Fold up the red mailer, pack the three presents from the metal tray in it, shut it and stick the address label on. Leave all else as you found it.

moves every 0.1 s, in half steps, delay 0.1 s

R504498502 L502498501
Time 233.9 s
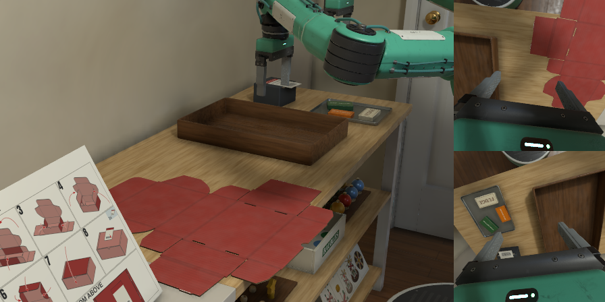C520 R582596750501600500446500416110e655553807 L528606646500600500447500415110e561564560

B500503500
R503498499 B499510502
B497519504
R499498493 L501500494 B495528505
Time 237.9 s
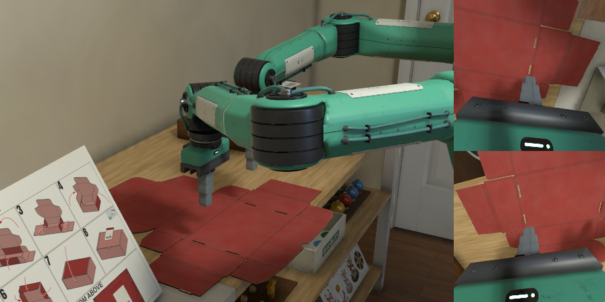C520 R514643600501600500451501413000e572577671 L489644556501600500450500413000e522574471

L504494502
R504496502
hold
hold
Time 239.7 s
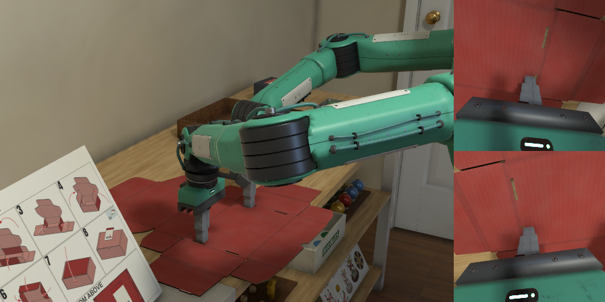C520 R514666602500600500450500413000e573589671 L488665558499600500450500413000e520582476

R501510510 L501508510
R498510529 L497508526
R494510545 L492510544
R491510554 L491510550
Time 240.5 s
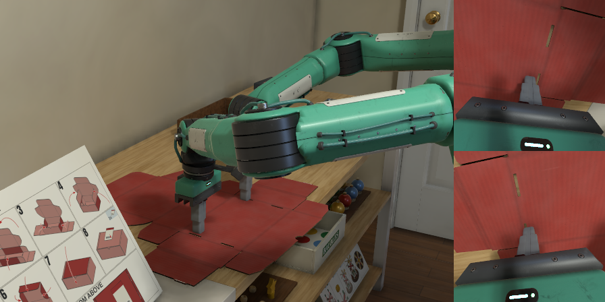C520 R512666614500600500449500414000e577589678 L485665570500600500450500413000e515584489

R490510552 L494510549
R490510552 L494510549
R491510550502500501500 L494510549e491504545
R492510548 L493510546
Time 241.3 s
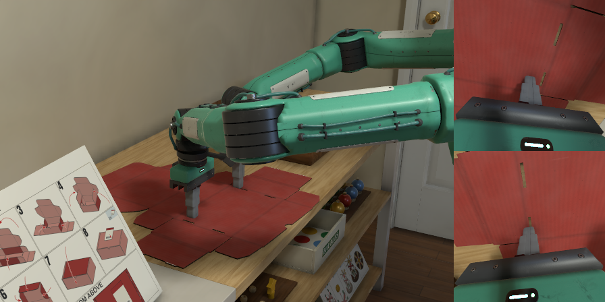C520 R508666633500600500449500414000e581588686 L480665589500600500450500413000e512585507

R487458486 L484460491
R473458442 L453468461
R469476435 L429484443e500494487
R483492468 L420494438e500494491
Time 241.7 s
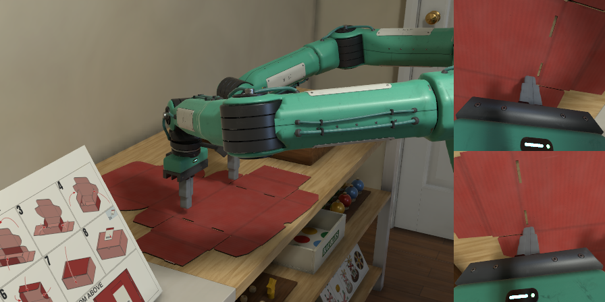C520 R503659627500600500450500414000e577585679 L473659585500600500450500413000e512582503

L421492444
L426490448
R504498502 L442492457
L476498478
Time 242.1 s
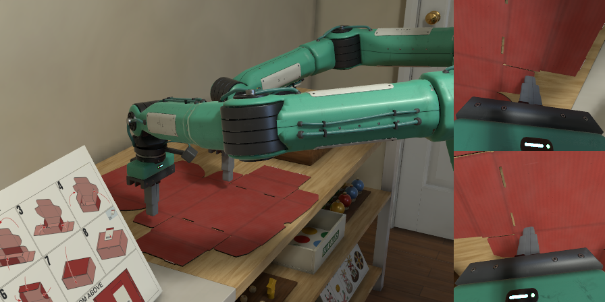C520 R502659625500600500449500414000e576585678 L456658573500600500450500413000e512582501

L497498494
hold
hold
hold
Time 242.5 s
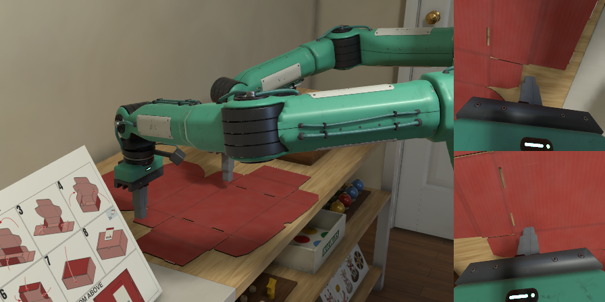C520 R502659625500600501449500414000e576584678 L454658571500600500450500413000e513582501

L504498502
hold
L505498503
hold
hold
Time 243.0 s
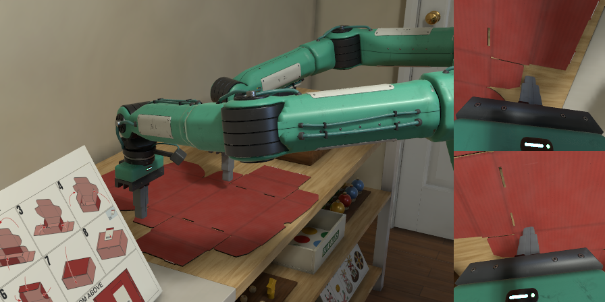C520 R502659625500600501449500414000e576585678 L454658571500600500450500413000e513582501

hold
R505526496498504499500 L495526502500506500500
R506548489498508499500 L488550505498512499500
R505546491 L493542508
R504528497 L504516509
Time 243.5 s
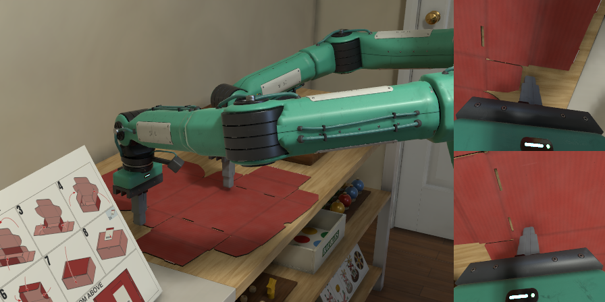C520 R502666624501600500446500416000e576589676 L453665572501600499446500416000e512587505

R504518500 L509504509
R504518500500500500500 L509502512
L509496512
L506490510
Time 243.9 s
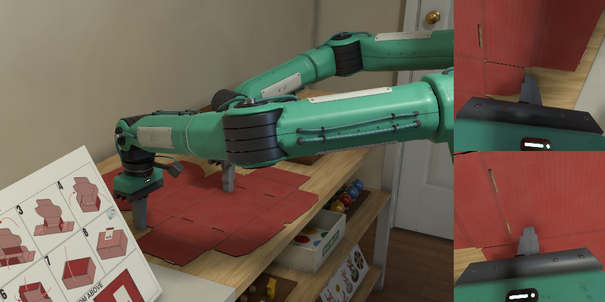C520 R502666624500600500446500416000e576589676 L454666573500600499446500416000e512587506

L505480507e497488505
L506472510e498482504
L508466514505500498500
L511462517509500496500
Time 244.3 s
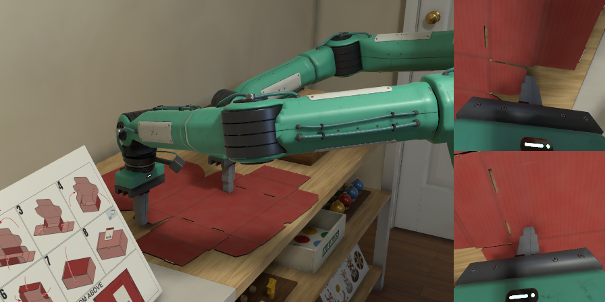C520 R502666624500600500446500416000e576589676 L454662574500600499446499416000e512584505

L516462525511502492500
L519466531514502492500
L525474538515500490500
L529482543515500490500
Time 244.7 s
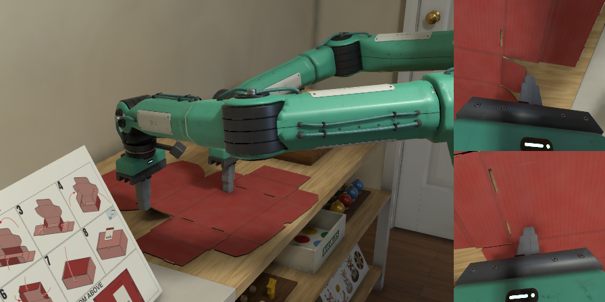C520 R502666624500600500446500416000e576589676 L456654577505600507446509416000e512582503

L532492549515502490500
L531492544514500492500
L530498541514500492500e499506511
L528506540514500492500e500512513
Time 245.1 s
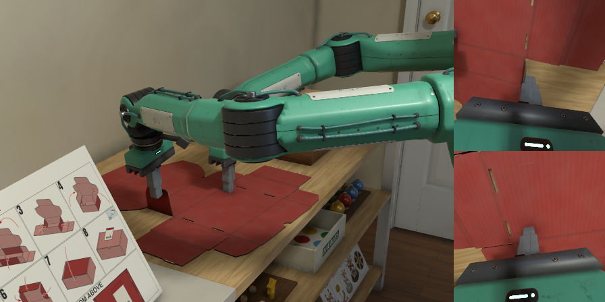C520 R502666624500600500446500416000e576589676 L463652587512598518447521418000e512584505

L526516539511500492500
L526524539510500494500
L524530536507500495500
L520534529507500495500
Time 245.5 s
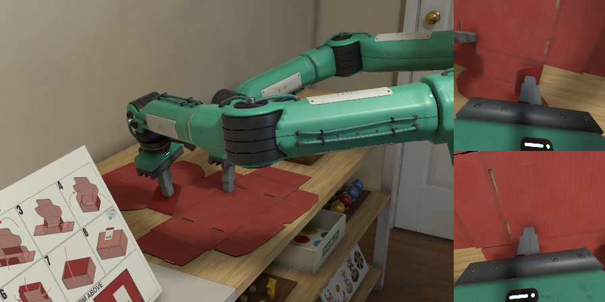C520 R502666624500600500446500416000e576589676 L468656596517595526448531420000e512589508

L515534522
L515530518
L521516500493500505500
L531506481483500511500e499478486
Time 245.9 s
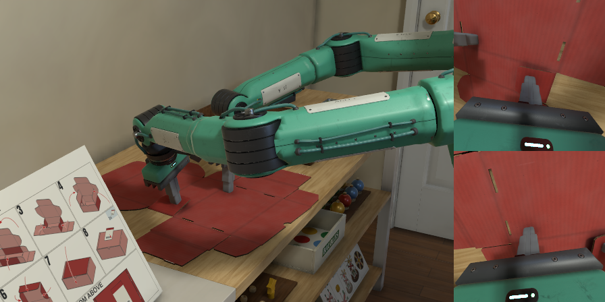C520 R502666624500600500446500416000e576589676 L471663600518594528449533421000e513592509

L545500463476500514500
L550496459473500517500
L530498473472500519500
L511506492474500515500
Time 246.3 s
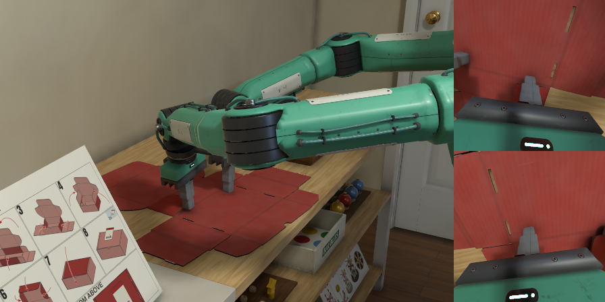C520 R502666624500600500446500416000e576589676 L481663593506599510446511417000e512585506

L502518501484500509500
L500526500
L501518498
L501518498
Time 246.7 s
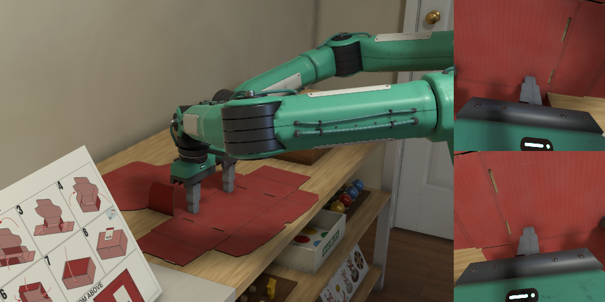C520 R502666624500600500446500416000e576589676 L481665593500600500446500416000e512585509

hold
hold
hold
R504492500
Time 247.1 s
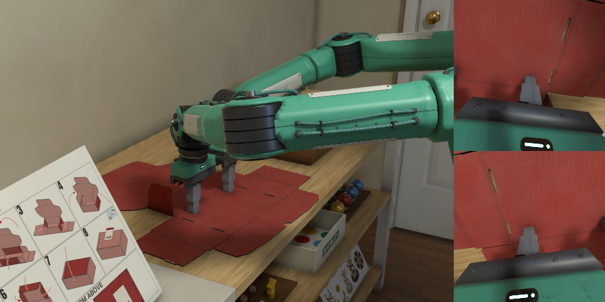C520 R502666624500600500446500416000e576589676 L481665593500600500446500416000e512585509

R505470507
R515464544
R527480583
R532492604
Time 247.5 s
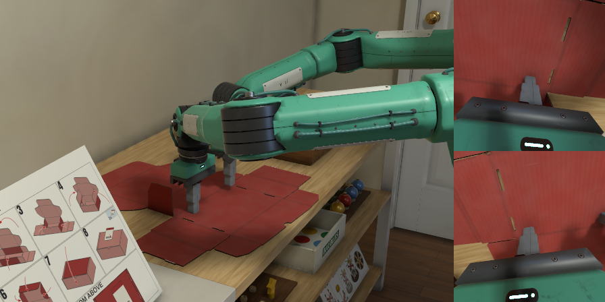C520 R504661630500600500446500416000e580586685 L481665593500600500446500416000e512585509

R528496607
R519502604
R510512599
R504526559
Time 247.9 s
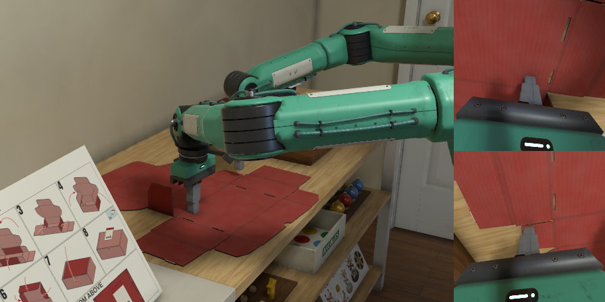C520 R509661653500600500446500416000e590585698 L481665593500600500446500416000e512585509

R499532518
R497524496 L501518498500500500500
R498512492
R494504490
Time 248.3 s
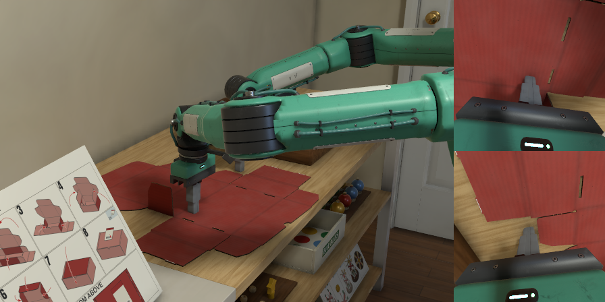C520 R509667658500600500446500416000e590588697 L481665593500600500446500416000e512585509

R492500486
R492494489
R498488495
R498480495
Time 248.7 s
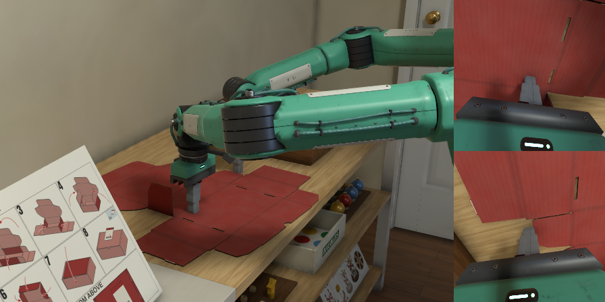C520 R508666656500600500446500416000e589588696 L481665593500600500446499416000e512585509

R497476494e496484498
R494470490496500503500
R492466485493500505500
R487464477489500508500
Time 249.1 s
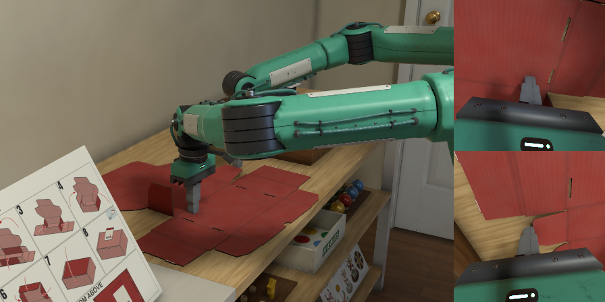C520 R508661655499600499446499416000e589584697 L481665593500600499446499416000e512585509

R484468471486500508500
R479474463485500510500
R476482457485500510500
R471492452484498509500
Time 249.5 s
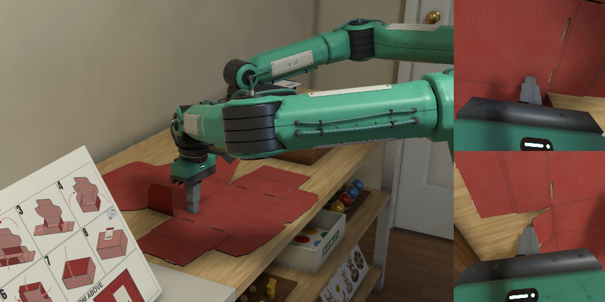C520 R504654650493599490446487417000e589584697 L481665593499600499446499416000e512585509

R471496457484500509500
R473500458486500508500
R475506459489500508500
R475516459489500508500
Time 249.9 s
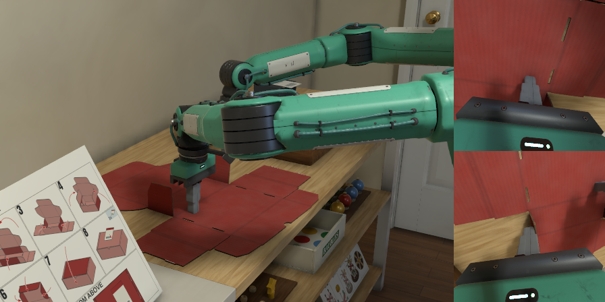C520 R498653640487597479448475418000e587587693 L481665593500600500446499416000e512585509

R476524464489500508500
R479532468492500507500
R481536472493500505500
R486536476
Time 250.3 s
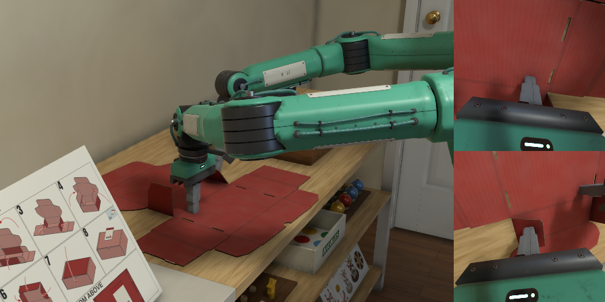C520 R493659632482594472449467420000e584593689 L481665593500600500446500416000e512585509

R492532482500500500500
R510518482509500496500
R531504481516500491500
R551500473522500485500
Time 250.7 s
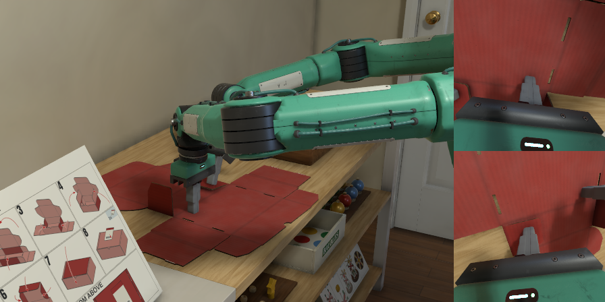C520 R493664628484596475449470419000e582593685 L481665593500600500446499416000e512585509

R562494474526500482500 L501514498
R577486485519500485500 L501492498e499492502
R589480500511500492500 L506472497e499478493
R598482512506500497500 L533466481
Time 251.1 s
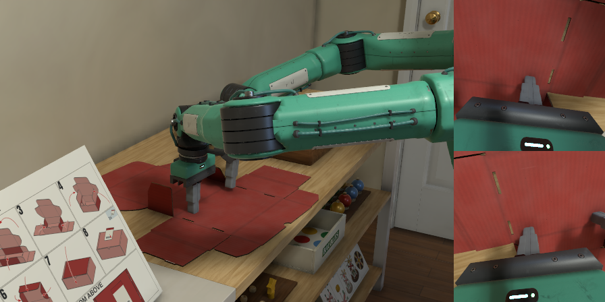C520 R508663624494599491447489416000e583587689 L481664592500600500446500416000e512583508

R601484512505500496500 L563478464
R602490510505500496500e535482544 L573490453
R597496510505500496500 L571494452
R598498512505500496500 L571500452
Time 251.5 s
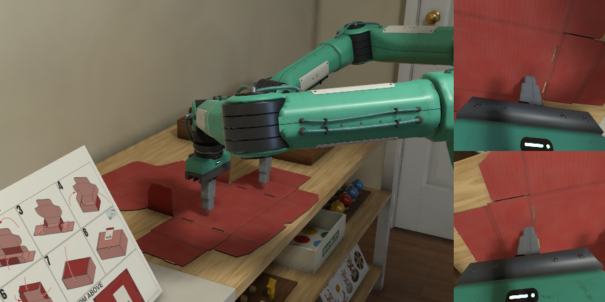C520 R529660626496600495447494416000e591583699 L493660584499600500446500416000e513580496

R598500512505500496500 L569506458
R596506511505500496500 L543506476
R587514511505500496500 L514502492
R553512508
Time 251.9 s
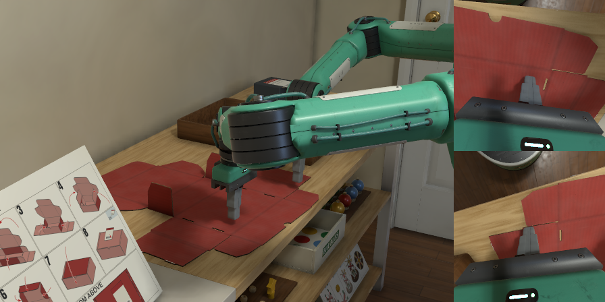C520 R550661629499600499446498416000e599583707 L505661577499600500446500416000e515581489

R520504502501500498500
R503500499 L502498501
hold
R500502500 L502500501
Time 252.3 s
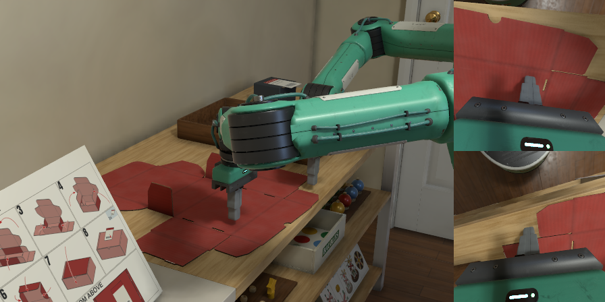C520 R554662629500600500446499416000e600583707 L504661577500600500446500416000e515581489

R501516498 L502512501
R499528497501502498500 L503524499e498506508
R497524496 L503528499
R497512494 L500522500
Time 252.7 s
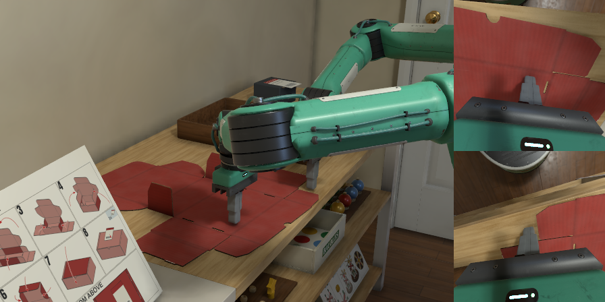C520 R554666629501600500446500416000e599586706 L504664577500600500446500416000e515582490

R496504491 L503516499
R493502487
R493496487
R495490493
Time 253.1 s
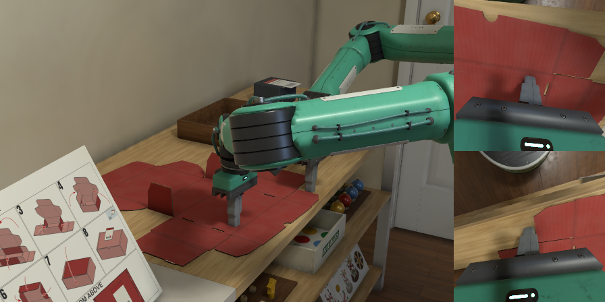C520 R553667627501600500446501416000e597586704 L504665577499600500446499416000e515582490

R497480494
R495474493
R492468489495500504500
R490466485492500507500
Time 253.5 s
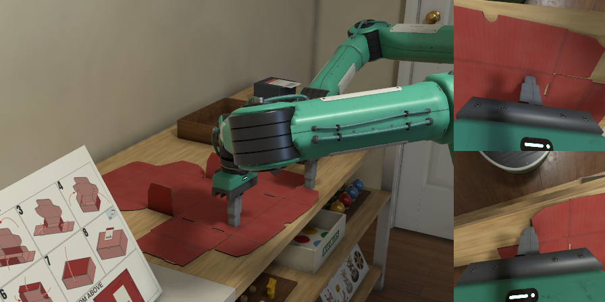C520 R553663627501600500446501416000e597584705 L504665577499600500446499416000e515582490

R486464479489500508500
R481466472485500510500e503486504
R477472462484500512500e498494499
R473480458485500510500
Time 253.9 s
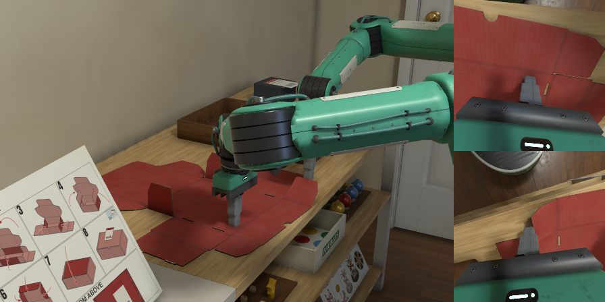C520 R550655623496600493446491417000e598581706 L504665577499600499446499416000e515582490

R499502502501500498500 L498502499500500500510
L496500498500500500505
hold
R504496500
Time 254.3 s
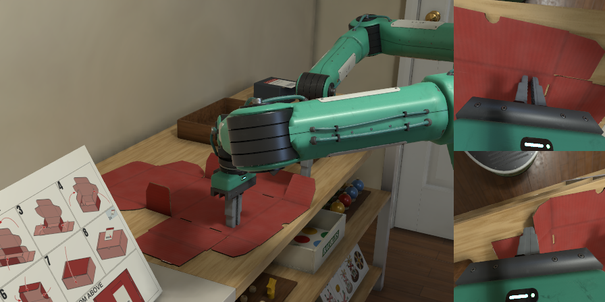C520 R549655622496600492446490417000e598581706 L504665577500600499445500416000e515582490

hold
R503498499
hold
R500498496499500502500 L503502499
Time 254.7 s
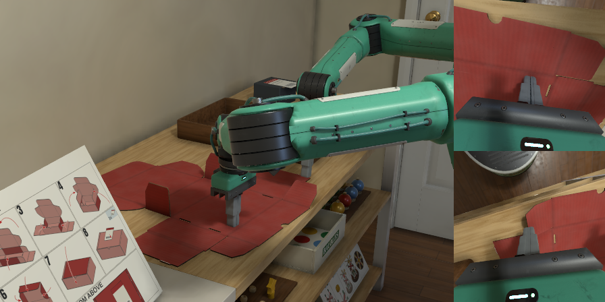C520 R549654622495600492446490417000e598581706 L504665577500600500445499416000e515582490

R496496486495500504500 L504506500
R493494483494500506500 L506512501500498500500
R492494482494498506500 L507516499
R490494481493498505500 L507518499
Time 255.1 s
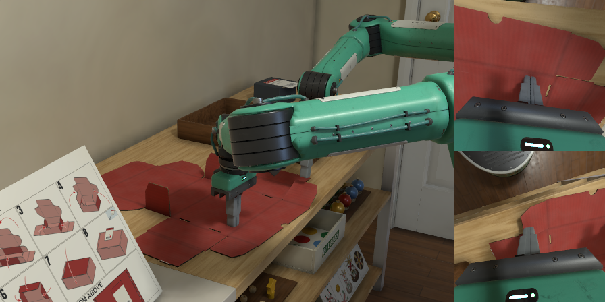C520 R548653619492599488447485417000e597582705 L504665577499600500446499416000e515582490

R487496482493500505500
R487498482493500505500
R488498480494500503500
R488500480494500503500
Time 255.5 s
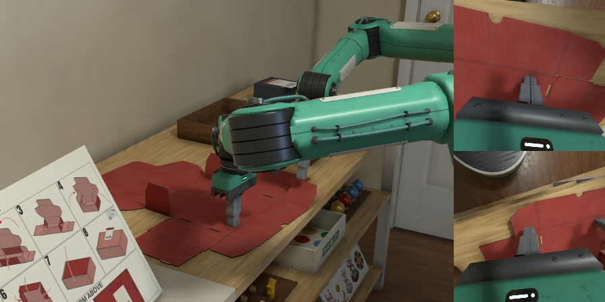C520 R545653614489598483447479418000e596584704 L504665577499600500446499416000e515582490

R486502479494500503500
R486502479493500505500
R488502480494500506500
R486510476493500505500
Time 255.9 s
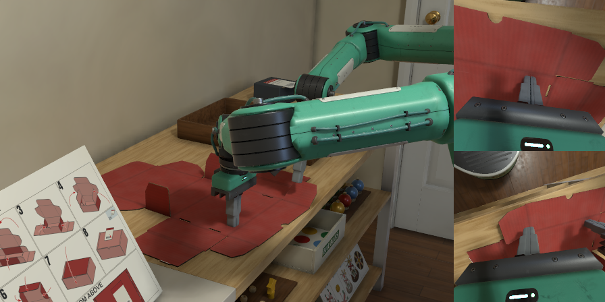C520 R542654610485597478448474419000e594586702 L504665577499600500446499416000e515582490

R481520469491500504500
R479528468493500505500
R481532469492500507500
R484534475
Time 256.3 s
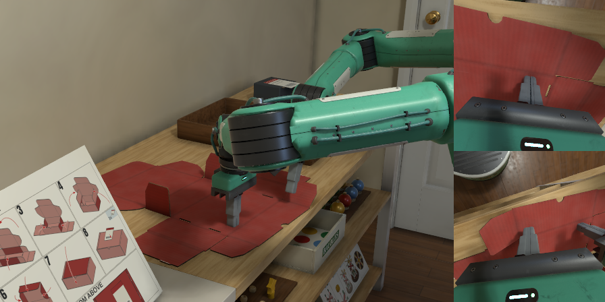C520 R537659603482594472449467421000e592592698 L504665577499600500446499416000e515582490

R489532483
R483522498504500497500
R475508516514500492500
R464496533521500486500
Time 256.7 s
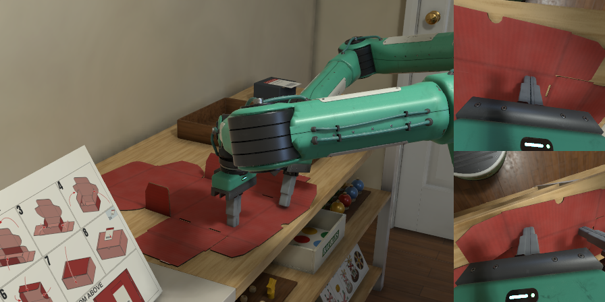C520 R533664602484596476448471419000e588594694 L504665577499600500446499416000e515582490

R455490541527500483500
R474486561524500486500e481462485
R507480583514500492500e518466530
R528480599506500497500e548476563 L509502500
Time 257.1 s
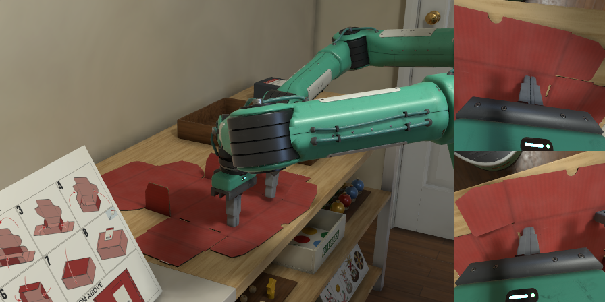C520 R528662615494599491447490416000e586586693 L504665577499600500446499416000e515582490

R536488606504500497500e556484565 L508480502
R536492602505500496500e558482561 L492472519
R538492598506500497500 L477480542
R537494600506500497500 L468492558
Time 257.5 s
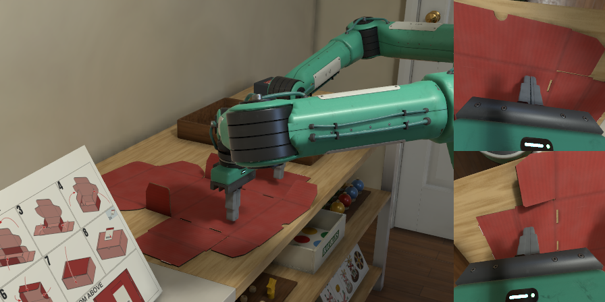C520 R535660638496600495446494416000e599582707 L502661582500600500446500416000e514581494

R536498602506500497500 L465496561
R537506600505500496500 L477498542
R540516594505500496500 L493498517
R529514564
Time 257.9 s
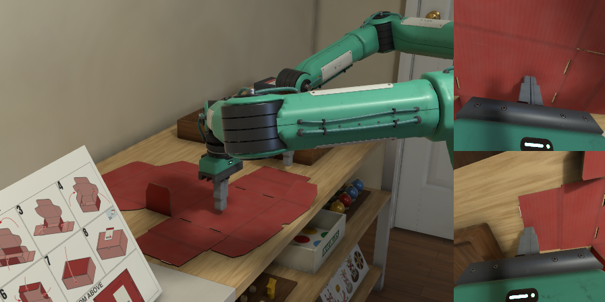C520 R543661660499600499446498416000e613580717 L496661591500600499446499416000e512582503

R513504526503500499500
hold
hold
hold
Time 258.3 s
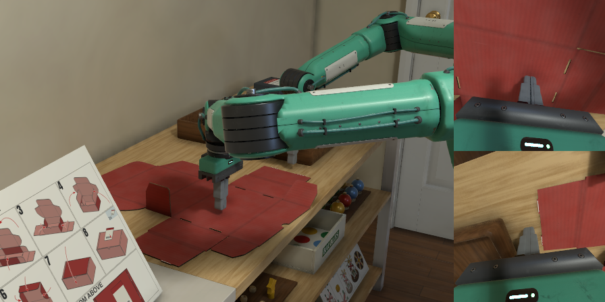C520 R545662663499600500446499416000e616581718 L496661590500600500446500416000e512582502

hold
L501498498
R502498496
hold
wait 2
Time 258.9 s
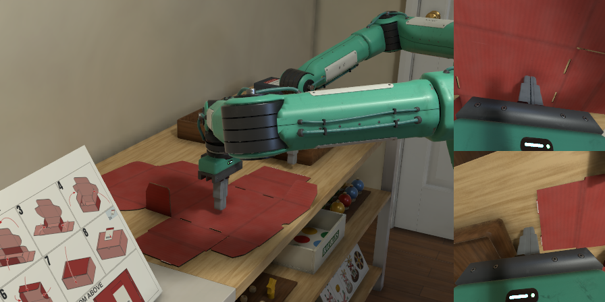C520 R545662663499600500446499416000e616581718 L496661590500600500446500416000e512582502

R515496467500502500500 L514498471e504496477
R529492434 L528500445500502500500e509492446
R533488418499500502500 L532500433e512492440
R533488418 L529502438500502500500
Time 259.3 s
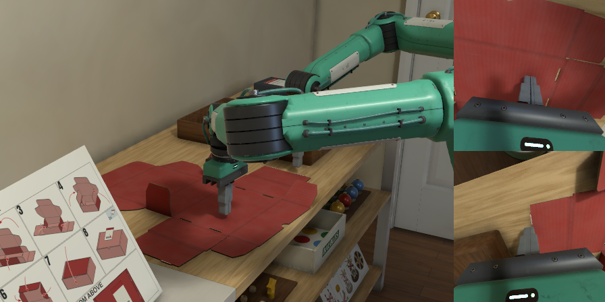C520 R549660651499600499446499416000e612581716 L501661581500600500446500416000e514581493

R529492422497502501500 L517510464
R520494422e460504474 L508522489
R509494421497502501500e449502463 L502526501
R502494421 L500522500
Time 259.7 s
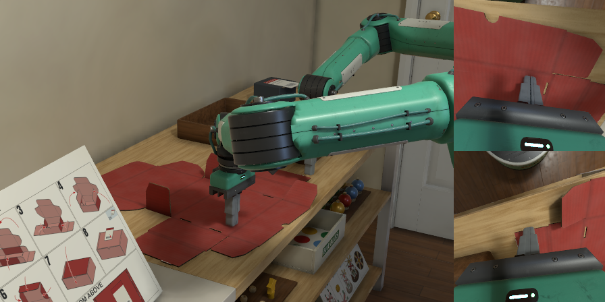C520 R554659634498600498445497417000e604581711 L503665576500600500445500417000e515582489

R493496442497500501500 L501516498
R485496465497500501500
R484494475496500503500 L501516498500500500500
R487492477496500503500
